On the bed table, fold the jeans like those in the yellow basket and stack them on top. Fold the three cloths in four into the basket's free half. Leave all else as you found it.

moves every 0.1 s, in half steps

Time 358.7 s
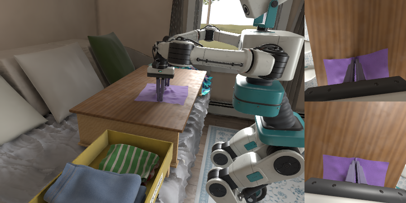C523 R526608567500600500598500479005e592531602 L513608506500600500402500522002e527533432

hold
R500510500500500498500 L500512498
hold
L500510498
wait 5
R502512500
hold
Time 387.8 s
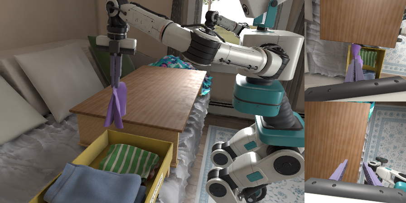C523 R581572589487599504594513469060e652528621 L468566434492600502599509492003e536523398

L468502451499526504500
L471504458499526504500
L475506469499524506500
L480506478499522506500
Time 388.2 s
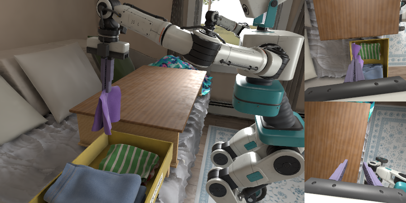C523 R581572589487599504594513469060e652528621 L462567425489599503596512473003e536524397

L483512485499514504500
L486520489499504504500
L487530493501500504500
L489538494501500504500e505510487
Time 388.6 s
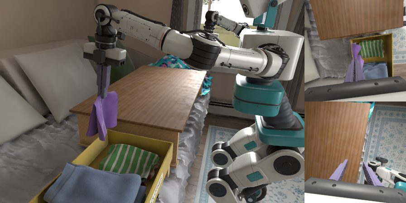C523 R581572589487599504594513469060e652528621 L459572423486599504594514469003e536526396

L489548494501502504500
L491554496
L492558499502500502500
L492554500501500504500
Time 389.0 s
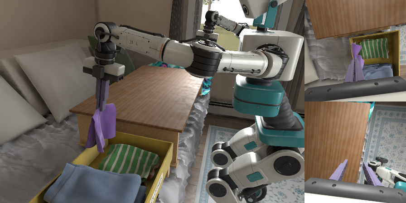C523 R581572589487599504594513469060e652529621 L457584422484599505594517469003e537530393

L496532499
L500510500
hold
L500500500
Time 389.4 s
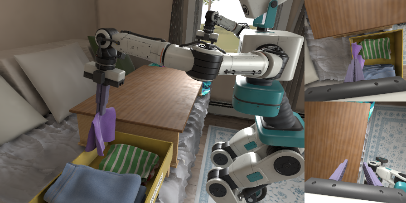C523 R581572589487599504594513469060e652529621 L457587422483598505593518469003e537532392

hold
hold
hold
hold
hold
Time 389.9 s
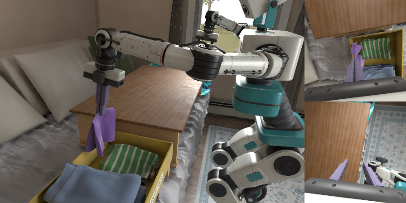C523 R581572589487599504594513469060e652529621 L457587422483598505593518469003e537532392

hold
hold
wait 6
L498524500502500500500
L496548501
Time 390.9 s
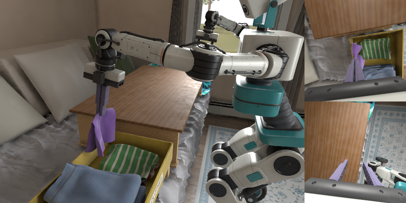C523 R581572589487599504594513469060e652529621 L456589422483598505593518469003e537533392

L496552501502498502500
L500542500502498502500
L511532496502500502500
L522526492502500502500
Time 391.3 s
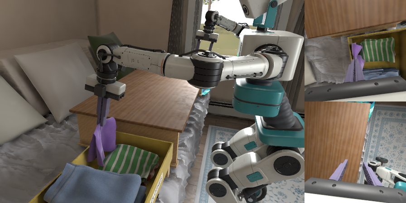C523 R581572589487599504594513469060e652529621 L457599422482598506593519470003e538537389

L537522489502500502500
L548520484502500502500
L550518483502502502500
L548520484502502502500
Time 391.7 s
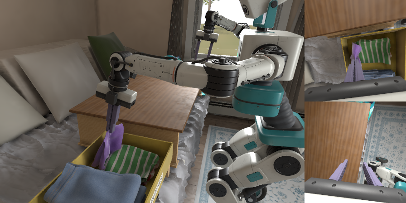C523 R581572589487599504594513469060e652529621 L466603419479598507593522470003e546540378

L541522487502500502500
L537526489502500502500
L530526489504500503500
L530528489504500503500
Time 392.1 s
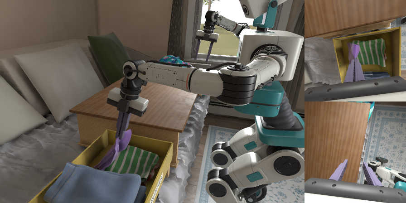C523 R581572589487599504594513469060e652529621 L474609416476597508592525470003e554541371

L530530491501500504500
L528530491501500504500
L526528491
L528528491502500502500
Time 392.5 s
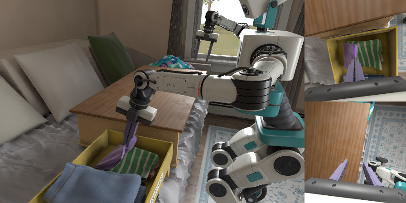C523 R581572589487599504594513469060e652529621 L481615414474596509592528471003e560542366

L528528491501500504500
L526528491501502504500
L526528493501500504500
L526526491501500504500
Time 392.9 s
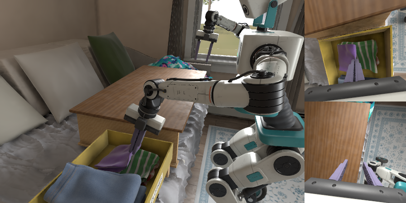C523 R581572589487599504594513469060e652529621 L487621412470595510590531471003e566543362

L526526493501500504500
L524526492503500505500
L524526492
L524524492502500502500
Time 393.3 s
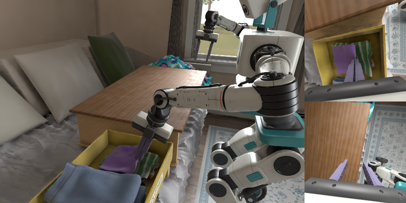C523 R581572589487599504594513469060e652529621 L492627410468594511589534471003e572542360

L513516496
hold
hold
hold
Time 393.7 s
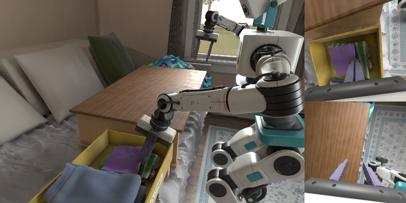C523 R581572589487599504594513469060e652529621 L494629410467594512589535472003e573542359

L500498500500500502500
L500500500500500502510
L498500500500500500507
L496498501500500500516
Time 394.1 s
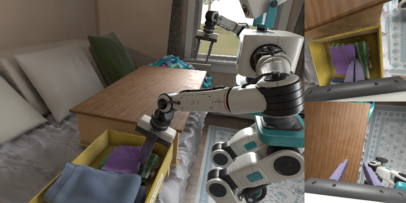C523 R581572589487599504594513469060e652529621 L494629410466593511589536472005e573542359

L494496501
L494496501500500502515
L493496503
L493494503
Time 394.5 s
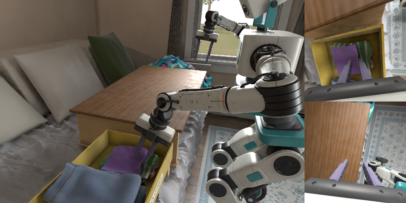C523 R581572589487599504594513469060e652529621 L492628410465593511589536472028e573542359

L496496501
hold
hold
L507484497498502498500
L515468495497502495504
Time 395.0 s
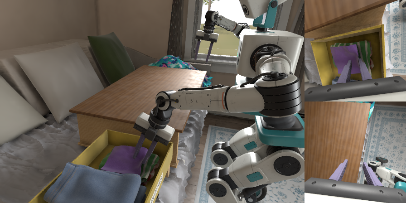C523 R581572589487599504594513469060e652529621 L492627410466593511589536471028e573542359

L515458497497500495500
L511454498499500496508
L505450497498500491500
L500444498496500489503
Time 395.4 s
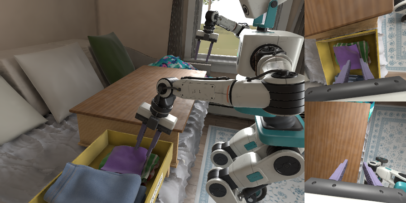C523 R581572589487599504594513469060e652529621 L495616409470595509590531470036e574541359

L498440500496500487500
L496436499496500487504
L494432497496500487500
L493428497494500487503
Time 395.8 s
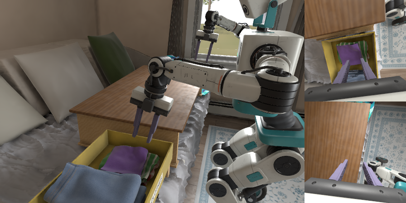C523 R581572589487599504594513469060e652529621 L494602409479598507593522469043e569540361

L491422496494500489500e461488523
Re502498500 L488418498496500489504e459480525
L484414497496500487500e453476532
L482416497496500489500
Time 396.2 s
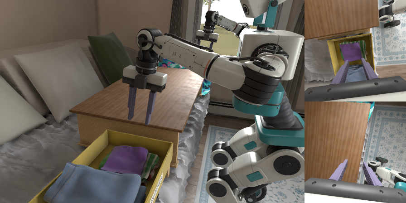C523 R581572589487599504594513469060e652529621 L492584408489599504594512469050e560537366

L490446500497500493500
hold
hold
hold
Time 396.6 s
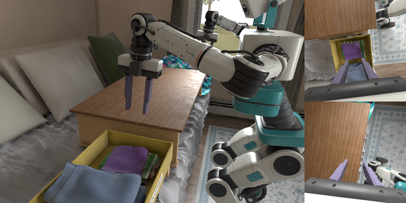C523 R581572589487599504594513469060e652529621 L490577408492600503595509469050e556535369

hold
hold
L524492492500500502504
L547484486501500504508
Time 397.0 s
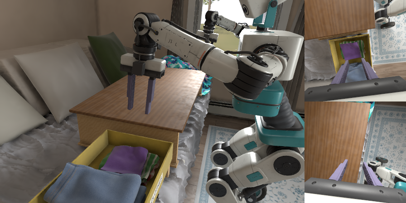C523 R580572589487599504594513469060e652529621 L494576407490599502594510469050e558535368

L558480484
L557482486502500502505
L556484486502500502500
L557484486502500502504
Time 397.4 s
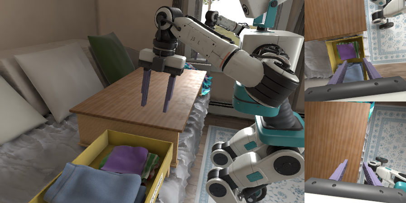C523 R581572589487599504594513469060e652529621 L506572404487599504594513469066e568537361

L557482486502500502500
L557482486502500502504
L556482486502500502500
L553484488502500502500
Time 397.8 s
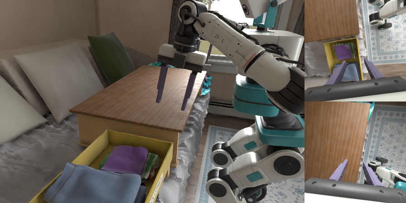C523 R581572589487599504594513469060e652529621 L519568401484599505594517469070e579539357

L532490492
hold
L500500500
hold
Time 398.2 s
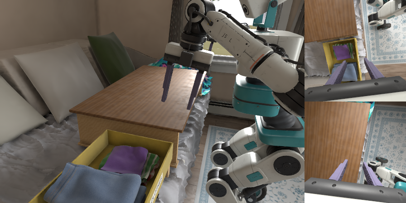C523 R581572589487599504594513469060e652529621 L522567400484599505594517469070e582539356

L496500499502496500495
L480502498504484503500
L462502495506472503491
L453502491507466505500
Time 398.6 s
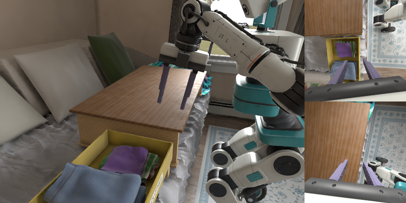C523 R581572589487599504594513469060e652529621 L516567400481598506597519484061e581539356

L451504491509464506496
L451506491507466505500
L451508489507466505495
L449510488507464507500
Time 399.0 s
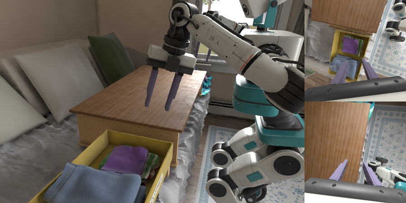C523 R581572589487599504594513469060e652529621 L505569397476597506597523512052e578538357

L450510487507464507496
L450512487507466505500
L448514484507466505495
L446514484509466506500
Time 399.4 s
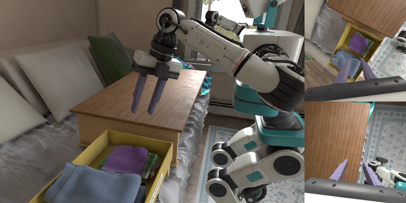C523 R581572589487599504594513469060e652529621 L494572394471596504589525538043e574538359

L446514484509466508496
L448516484507464507500
L446516482507464505495
L444518481507466505500
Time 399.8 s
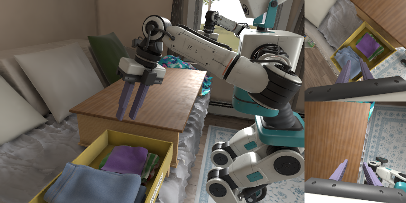C523 R581572589487599504594513469060e652529621 L482575390466594502574525563034e570538361

L444520481507466507496
L444518481507466507500
L445520480507466505500e475494516
L445526480505472505500e474494518
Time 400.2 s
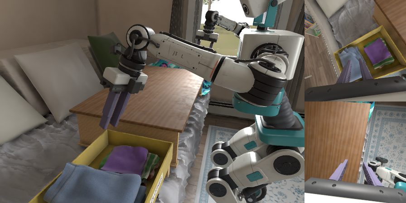C523 R581572589487599504594514469060e652528621 L469580386463593497554524581030e564538364

L443530477503478505500e474498520
L442538475503480505500
L440544474505480505497
L438554472506480503500
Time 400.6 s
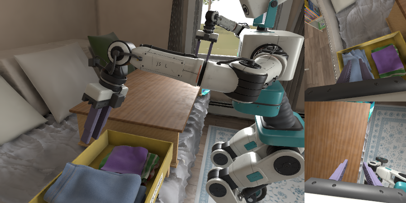C523 R581572589487599504594513469060e652529621 L456589380462592495540522589030e556538369

L438558472503480505500
L436560472503482505500
L440556471503482505500
L464536483
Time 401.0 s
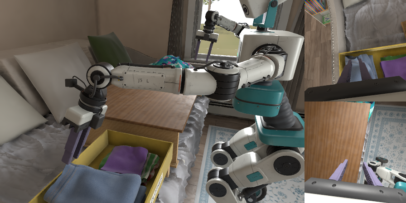C523 R581572589487599504594513469060e652529621 L443602374461592492527519594027e546541379

L489512494
hold
hold
hold
hold
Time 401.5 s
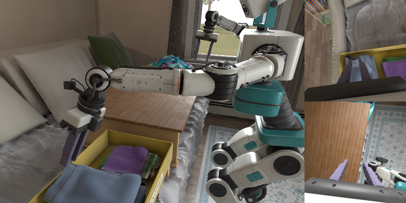C523 R581572589487599504594513469060e652529621 L443602374460591492527520594027e545542380

hold
L498504500
L498508502
L498512502
L496512501
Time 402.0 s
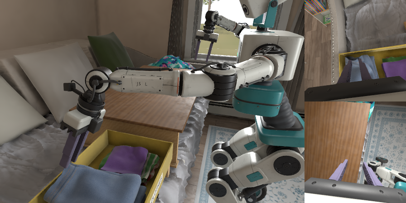C523 R581572589487599504594513469060e652529621 L443604374460591492527520594027e545542380

L496510501
L498510502500498500500
L498510500
L498510500
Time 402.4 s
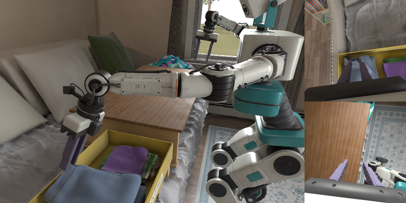C523 R581572589487599504594513469060e652529621 L442606374460591492526520594027e544543381

L498512500
L498512500
L496510499
L496510499
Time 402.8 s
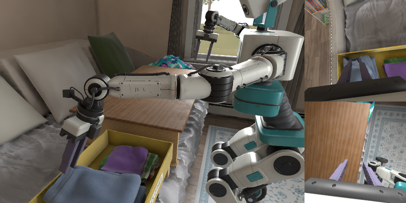C523 R581572589487599504594513469060e652529621 L441608374460591492526520594027e543544382

L498512502
L498512502
L498510500500500500497
L498510500500500500496
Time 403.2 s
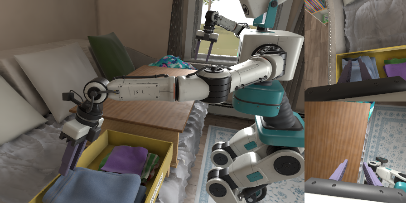C523 R581572589487599504594513469060e652529621 L441611374460591492526520594027e543545383

L498512500500500500509
L498512500
L498512500
L498512500
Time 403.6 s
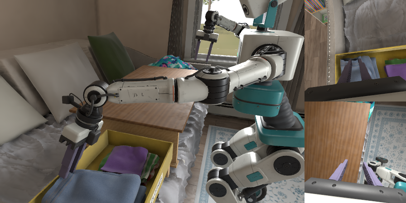C523 R581572589487599504594513469060e652529621 L440613374460591492526520594026e542546384

L498512500
L500512500
L500512500
L498512500
